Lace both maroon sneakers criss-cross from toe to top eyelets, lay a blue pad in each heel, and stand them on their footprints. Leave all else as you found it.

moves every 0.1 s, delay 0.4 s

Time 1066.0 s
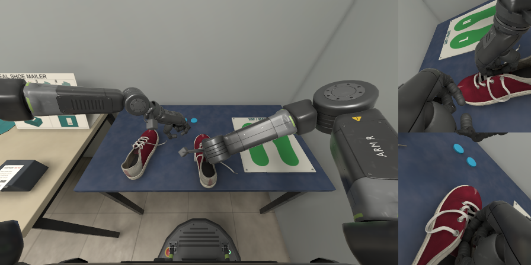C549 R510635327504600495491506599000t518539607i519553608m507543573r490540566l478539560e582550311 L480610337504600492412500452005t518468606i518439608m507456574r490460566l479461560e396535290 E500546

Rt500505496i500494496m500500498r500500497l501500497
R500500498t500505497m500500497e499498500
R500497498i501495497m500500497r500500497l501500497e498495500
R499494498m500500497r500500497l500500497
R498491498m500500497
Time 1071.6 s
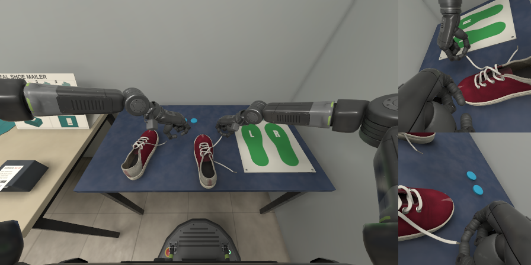C549 R530634358493599492428500570000t517540607i519552609m507544568r490541561l479540555e605550299 L480610337504600492412500452005t518468606i518439608m507456574r490460566l479461560e396535290 E500546

R498522497499500502500e494517501
R500512498t500500498i500499498m500500502r500499501l500499501
R500504499t500496499i499505499r500499503l500500502
Rt500493500i499509499r500498504l500500502
Rt500493501i499509500m499500502l500500502
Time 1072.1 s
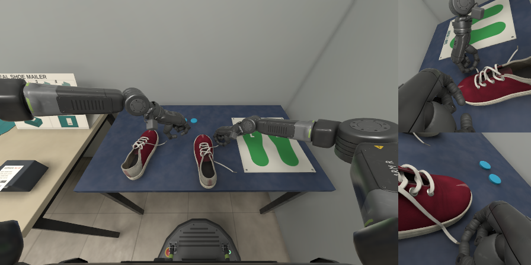C549 R528650356484597484428500570000t517540607i519552609m507544568r490541561l479540555e603567300 L480610337504600492412500452005t518468606i518439608m507456574r490460566l479461560e396535290 E500546

Rt500496500m499500502r500500502l500500502
Rm500500502
Rm500500502r500501501
Rm500500502
Rm500500502l501499501
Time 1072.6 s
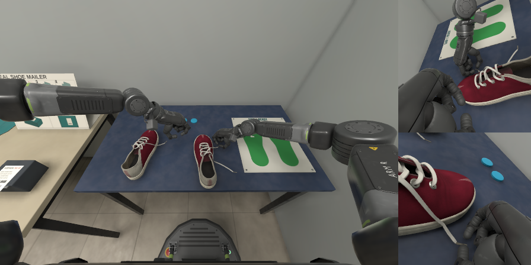C549 R528653356484597484428500570004t517533607i518561608m506543571r490539565l478540557e602569300 L480610337504600492412500452005t518468606i518439608m507456574r490460566l479461560e396535290 E500546

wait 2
R500484500
R501470499
R504457497501498499500
R508453493501495499500e515473493
R515454487503491498500
R523460481504487496500
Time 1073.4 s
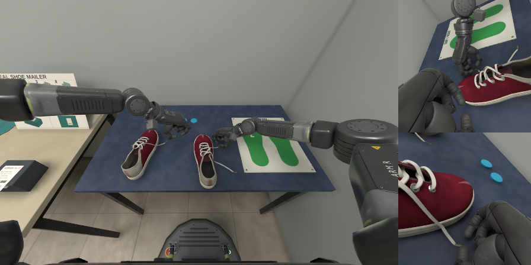C549 R528649356484597484428500570005t517533606i518562608m506543574r490540566l479539559e603568300 L480610337504600492412500452005t518468606i518439608m507456574r490460566l479461560e396535290 E500546

R527464478505485495500
R526467479505485496500
R521474483504487497500
R514481488503491498500
R507490493501495498500
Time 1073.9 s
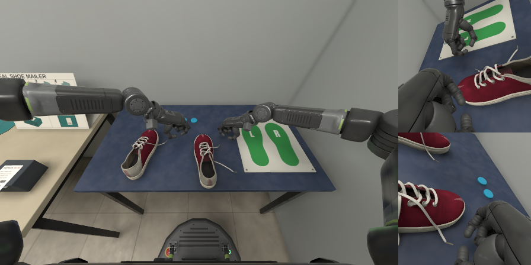C549 R536628351490599487419500559005t517533606i518562608m506543574r490540566l479539559e612555294 L480610337504600492412500452005t518468606i518439608m507456574r490460566l479461560e396535290 E500546

hold
hold
hold
hold
R499499496499496500500
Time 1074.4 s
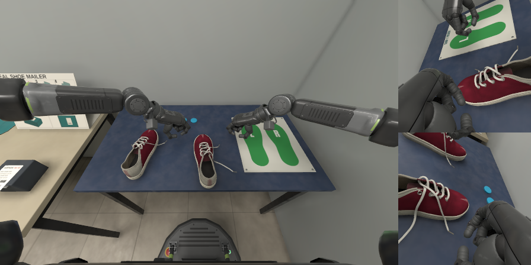C549 R544618345496600492411500545005t517533606i518562608m506543574r490540566l479539559e620552286 L480610337504600492412500452005t518468606i518439608m507456574r490460566l479461560e395535290 E500546

R498500493497491500500
R496501491495485500500e492504509
R495502489494482500500e489504512
R495502488494481500500
R495502487494481500500
R495502487494481500500
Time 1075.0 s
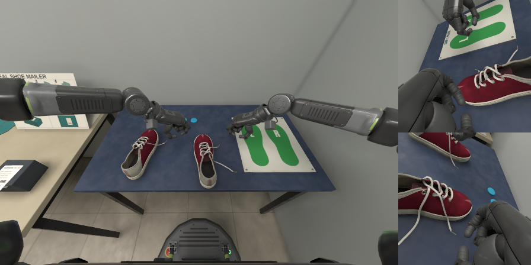C549 R544619344497599490409501540005t517533606i518562608m506543574r490540566l479539559e620552287 L480610337504600492412500452005t518468606i518439608m507456574r490460566l479461560e395535290 E500546

R495502487493481500500
R495502487493481500500
R495502487494480500500
R495503486494480500500e482503514
R495504486493481499500
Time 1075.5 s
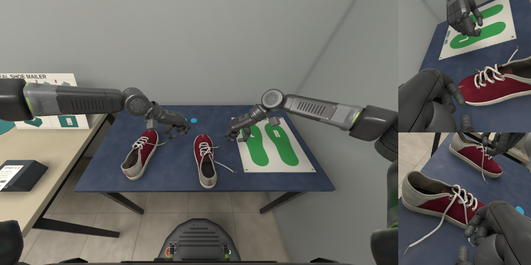C549 R542620338502598480400504509005t517533606i518562608m506543574r490540566l479539559e614555292 L480610337504600492412500452005t518468606i518439608m507456574r490460566l479461560e396535290 E500546

R495506486493481499500
R494510486494481500500
R494516485494481500500
R494524485494482500500
R495537486496488499500e481519508
